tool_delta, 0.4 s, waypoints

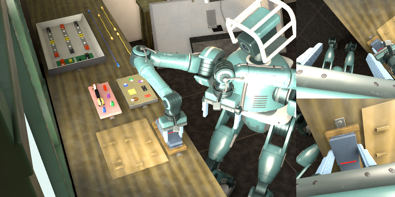R 34 1196 1150, 0 100 0, -94 0 -34, 57. L 200 940 983, 0 100 0, -82 0 57, 110. Base. Camera 1241, -4 64 76, 100 6 0

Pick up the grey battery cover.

R500500508500500500487 B500500500
